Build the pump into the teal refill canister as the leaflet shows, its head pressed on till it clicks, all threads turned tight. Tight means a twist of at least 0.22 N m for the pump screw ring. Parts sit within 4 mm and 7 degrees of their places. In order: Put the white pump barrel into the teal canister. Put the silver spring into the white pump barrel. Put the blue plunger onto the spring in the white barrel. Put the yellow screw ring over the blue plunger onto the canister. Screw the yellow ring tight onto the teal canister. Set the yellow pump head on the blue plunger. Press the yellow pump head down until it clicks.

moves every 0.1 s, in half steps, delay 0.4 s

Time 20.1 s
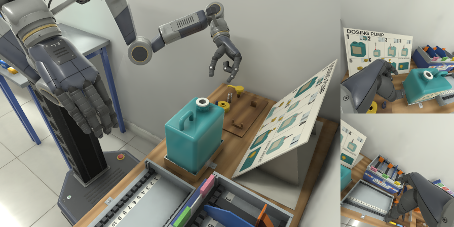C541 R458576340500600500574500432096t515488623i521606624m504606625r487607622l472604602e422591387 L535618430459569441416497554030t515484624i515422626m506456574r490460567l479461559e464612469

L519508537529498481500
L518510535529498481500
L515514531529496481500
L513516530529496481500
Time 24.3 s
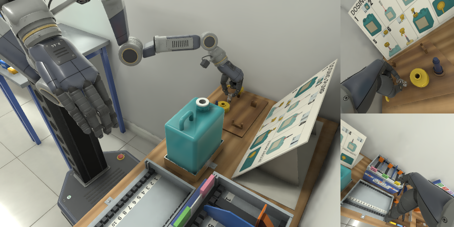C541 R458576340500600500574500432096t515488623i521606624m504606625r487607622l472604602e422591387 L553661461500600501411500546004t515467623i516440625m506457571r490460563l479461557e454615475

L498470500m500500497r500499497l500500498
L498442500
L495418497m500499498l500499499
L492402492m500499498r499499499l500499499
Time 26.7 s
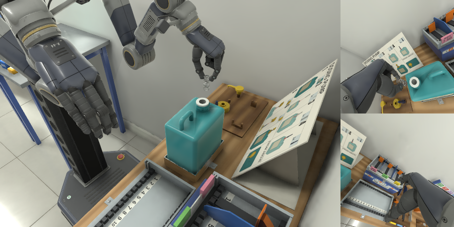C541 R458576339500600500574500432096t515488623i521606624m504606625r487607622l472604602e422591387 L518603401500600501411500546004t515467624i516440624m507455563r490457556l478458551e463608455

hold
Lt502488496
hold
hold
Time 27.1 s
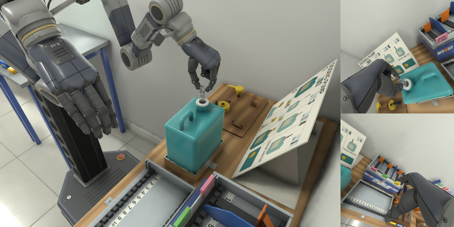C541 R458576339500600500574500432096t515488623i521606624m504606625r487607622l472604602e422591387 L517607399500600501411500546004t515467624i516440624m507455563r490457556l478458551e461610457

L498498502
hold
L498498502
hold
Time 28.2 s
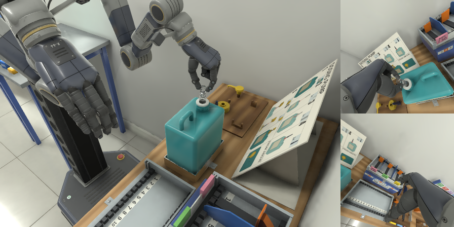C541 R458576339500600500574500432096t515488623i521606624m504606625r487607622l472604602e422591387 L517608399500600501411500546004t516467623i516440624m507455563r490457556l478458551e461610457

L498510500
L498508500498500498500
L496508501
L497510503500500498500
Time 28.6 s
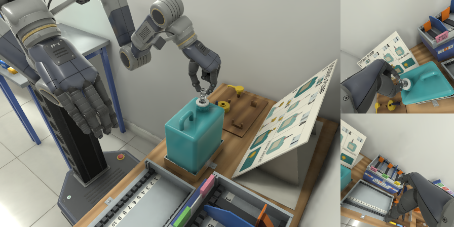C541 R458576339500600500574500432096t515488623i521606624m504606625r487607622l472604602e422591387 L517610399500600501411500546004t516467623i516440624m507455563r490457556l478458551e460610458

L498510502
L498510500500500498500
L496510501
L496510501498500498500
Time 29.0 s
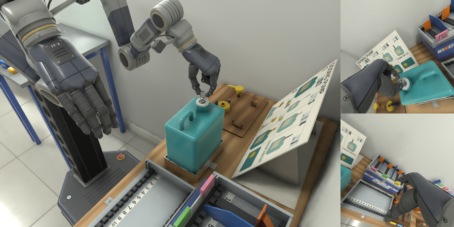C541 R458576339500600500574500432096t515488623i521606624m504606625r487607622l472604602e422591387 L517613399501600500411501546004t516467623i516440624m507455563r490457556l478458551e458612460

L498508502
L498508502
L498508502500500498500
hold
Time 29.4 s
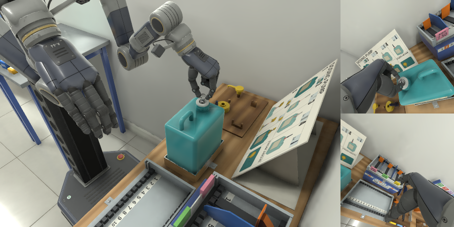C541 R458576339500600500574500432096t515488623i521606624m504606625r487607622l472604602e422591387 L517615399502600500411502546004t516467623i516440624m507455563r490457556l478458551e457613462

hold
L498498500
hold
Lt501494498i501506498
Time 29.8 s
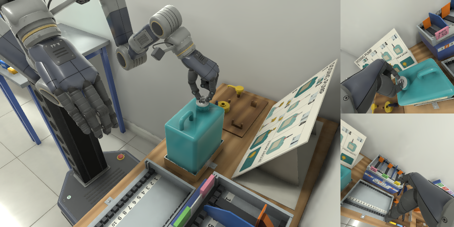C541 R458576339500600500574500432096t515488623i521606624m504606625r487607622l472604602e422591387 L517617399503600499411503546004t516467623i516440624m507455563r490457556l478458551e455613463

Lt500501500i500501500
L498498500500502500500t500501500i500499500
L498496500t500502500i500497500
L500486508t500503500i500496500
L504470518
L515474540t500503500i500497500m500501504r500501502l500501501
L530500569500500502500t500503500m500501507r500502506l501502505
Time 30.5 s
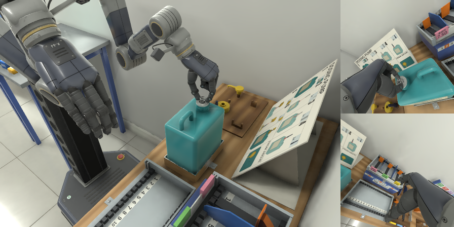C541 R458576339500600500574500432096t515488623i521606624m504606625r487607622l472604602e422591387 L517617399503600499412503547007t516469624i516438625m507455563r490457556l478458551e456613463

L539518590i499498501m500501507r500501504l500502504
L542522595500498502500i499498501m500500506r500503504l500500504
L542530593t499501501m500500504r500502504l500501504
L538542588502500502500l501501504
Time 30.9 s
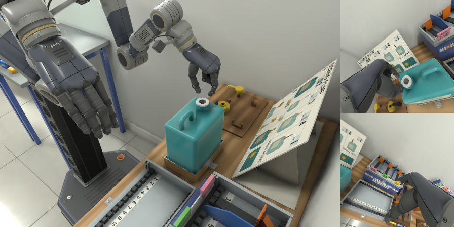C541 R458576339500600500574500432096t515488623i521606624m504606625r487607622l472604602e422591387 L519613403503600499412503547011t516472624i516434625m507456564r490457556l478458551e457613463

L533558574502500502500m500500502r500500502
L526574560500500502500r500500502
L518580543r500499501l500500501
L510578526r500499501
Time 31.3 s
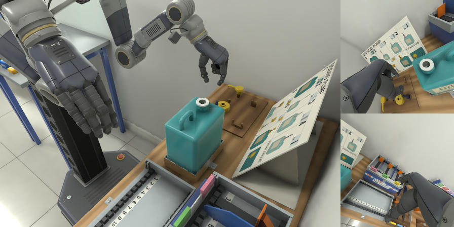C541 R458576340500600500574500432096t515488623i521606624m504606625r487607622l472604602e422591387 L529619426501600499411502546015t515474624i515432626m507457573r490461563l478461557e452615471

L503566512
L498548502
L498528498
hold
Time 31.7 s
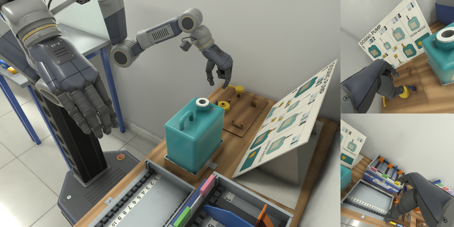C541 R458576339500600500574500432096t515488623i521606624m504606625r487607622l472604602e422591387 L535634437500600500412500547015t515475625i515432626m507457574r490460565l479461559e448616475

L498500500
hold
hold
L494512501i500501500
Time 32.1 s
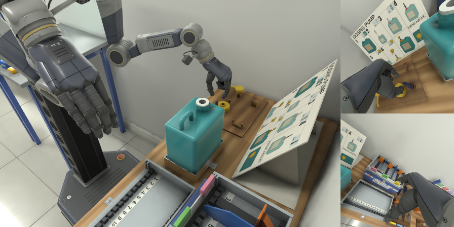C541 R458576339500600500574500432096t515488623i521606624m504606625r487607622l472604602e422591387 L535645438500600500412500547015t515475625i515432626m507457574r490460566l478461560e443617477

L492526502
L494530501
L496530501
L498530500
L500528500
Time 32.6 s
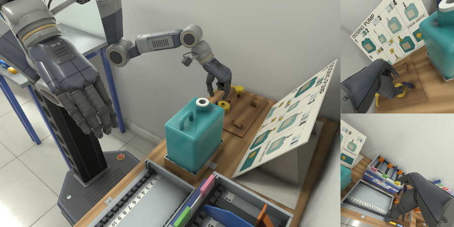C541 R458576339500600500574500432096t515488623i521606624m504606625r487607622l472604602e422591387 L535647438500600500411500547015t515475625i515432626m507457574r490460566l478461560e443617477

L498526500
L496522501
L498512500
hold
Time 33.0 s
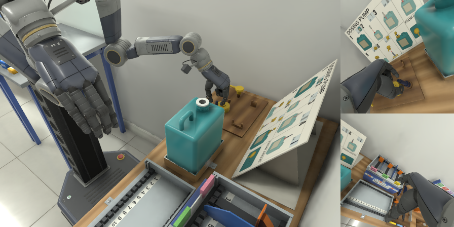C541 R458576339500600500574500432096t515488623i521606624m504606625r487607622l472604602e422591387 L535655438500600500412500547015t515475625i515432626m507457574r490460566l478461560e441617478

hold
hold
hold
Lt500494500i500506500
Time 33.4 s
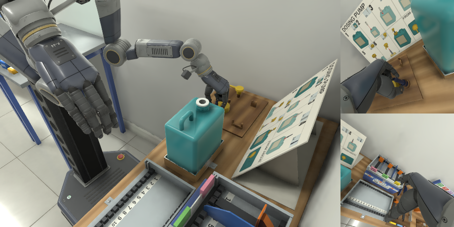C541 R458576339500600500574500432096t515488623i521606624m504606625r487607622l472604602e422591387 L535659438500600500412500547015t515475625i515432626m507457574r490460566l478461560e440617478

hold
Lt500494500i500507500
Lt500495500i500507500
Lt500495500i501507500
Lt500495500i501507500
Lt501495498i501506498
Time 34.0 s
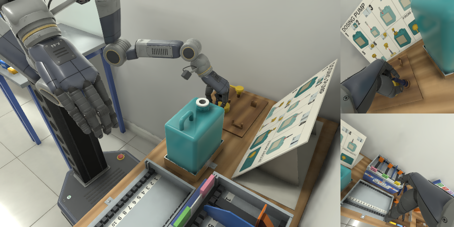C541 R458576339500600500574500432096t515488623i521606624m504606625r487607622l472604602e422591387 L535659438500600500412500547007t515470625i515437626m507457574r490460566l478461560e440617478

Lt501490496i502511495m500500497r500500498l501499498
Lt502485494i503515493r500500497
Lm500500497r500500497l501500497
Lm500500497r500500497l500500498
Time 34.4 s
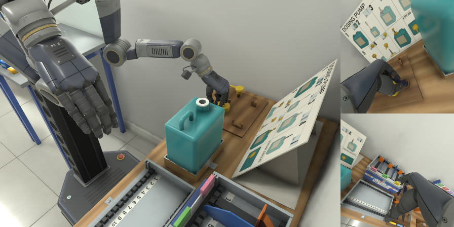C541 R458576339500600500574500432096t515488623i521606624m504606625r487607622l472604602e422591387 L535658438500600500411500547002t515467625i516442627m507457574r490460566l478461560e440617478

Lm500500497r500500497l500500498
Lm500500497r500500497l500500498
hold
Lm500500497r500499497l500499498
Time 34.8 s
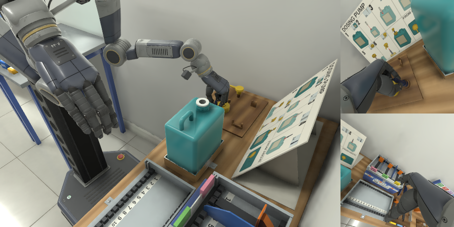C541 R458576339500600500574500432096t515488623i521606624m504606625r487607622l472604602e422591387 L535659438500600500411500547001t515466624i517443626m507457571r490460563l479460557e440617478

L498488500
L498464500m500500497r500499498l500499498
L498436498
L495414497m500499498r499499498l500499498
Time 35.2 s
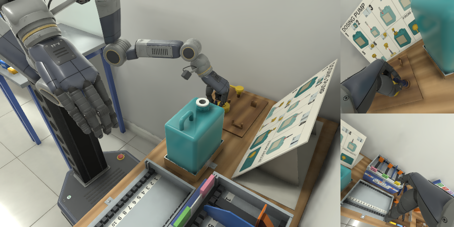C541 R458576339500600500574500432096t515488623i521606624m504606625r487607622l472604602e422591387 L535659438500600500412500547001t515466624i517443626m507457568r490460560l479460555e440617478

L494400491
L490396484
L486398476
L484402467
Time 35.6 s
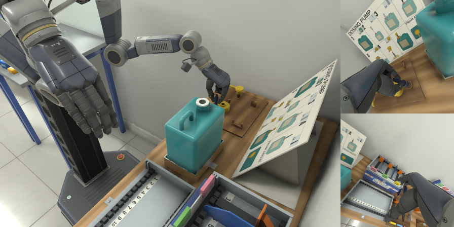C541 R458576339500600500574500432096t515488623i521606624m504606625r487607622l472604602e422591387 L535649438500600500411500546001t515466624i517443626m507457564r490459557l478459552e441617478

L480408455
L474414447
L469422435
L465434428
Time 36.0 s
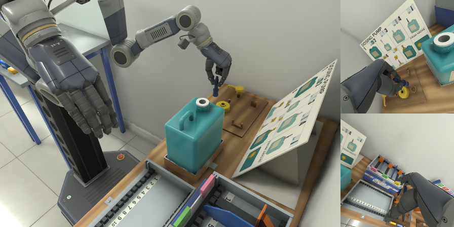C541 R458576339500600500574500432096t515488623i521606624m504606625r487607622l472604602e422591387 L533626434500600500411501546001t515466624i517443626m507456563r490458556l478458551e448616474

L461444421t503486496m500499499r500499500
L460454415
L461468419
L467490434
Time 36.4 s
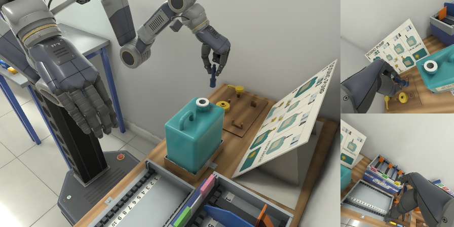C541 R458576339500600500574500432096t515488623i521606624m504606625r487607622l472604602e422591387 L527608421500600500411500546001t515466624i517443626m507456563r490458556l478458551e459613466

L477510454
L489524478500500500500
L497524497
L499514504
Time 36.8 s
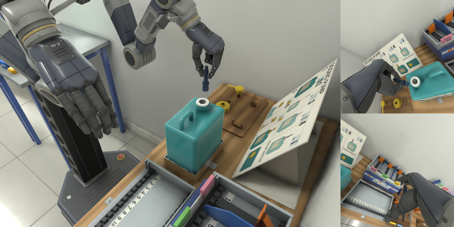C541 R458576339500600500574500432096t515488623i521606624m504606625r487607622l472604602e422591387 L518600401500600500411500546001t516466624i517443626m507455563r490457556l478458551e465607454

hold
hold
hold
L498500500
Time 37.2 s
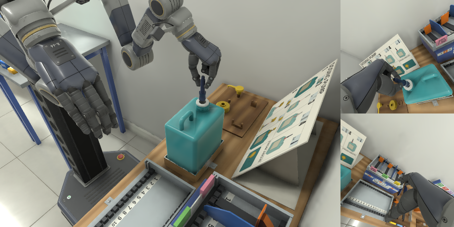C541 R458576339500600500574500432096t515488623i521606624m504606625r487607622l472604602e422591387 L517604398500600500411500546001t516466624i517443626m507455563r490457556l478458551e463608455

L500504502
L500508502
L500508502
L498508502
L498510502
L498508500
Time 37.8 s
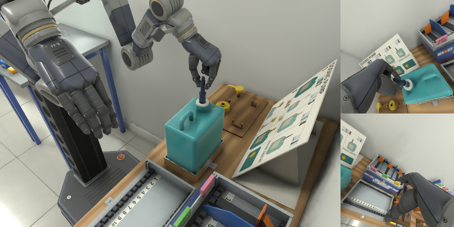C541 R458576339500600500574500432096t515488623i521606624m504606625r487607622l472604602e422591387 L517605399500600500411500546001t516466624i517443626m507455563r490457556l478458551e462609456

L498508500
L498510500
L498510500
L498508500
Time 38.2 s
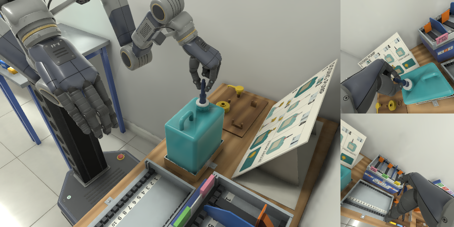C541 R458576339500600500574500432096t515488623i521606624m504606625r487607622l472604602e422591387 L517607399500600500411500546001t516466624i517443626m507455563r490457556l478458551e461610457

L498508502
L498508502
L498508500
L496510501502500500500
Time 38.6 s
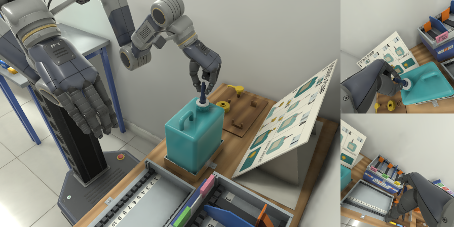C541 R458576339500600500574500432096t515488623i521606624m504606625r487607622l472604602e422591387 L517610399500600500411500546001t516466624i517443626m507455563r490457556l478458551e460611458

L496510501
L498510500t503485495i501514495
L498508500
L498506502
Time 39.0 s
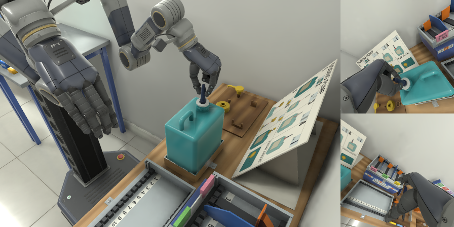C541 R458576339500600500574500432096t515488623i521606624m504606625r487607622l472604602e422591387 L517612399500600500411500546001t516466624i517443626m507455563r490457556l478458551e459611459

L498504502
hold
hold
L498500500500500500500
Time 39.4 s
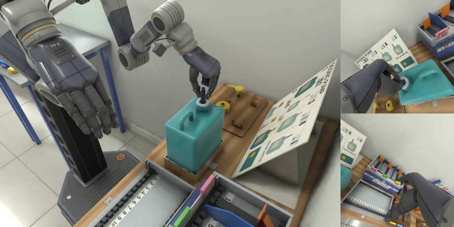C541 R458576339500600500574500432096t515488623i521606624m504606625r487607622l472604602e422591387 L517614399500600501411500546001t516465624i516443626m507455563r490457556l478458551e458612460

hold
hold
L498500502
L498498500
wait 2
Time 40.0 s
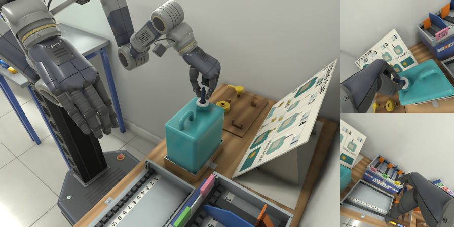C541 R458576339500600500574500432096t515488623i521606624m504606625r487607622l472604602e422591387 L517614399501600501411500546001t516465624i516443626m507455563r490457556l478458551e458612460

hold
L498502502t501489497i502512496
L497504503t501496499i501505499
Lt500501500i500499500
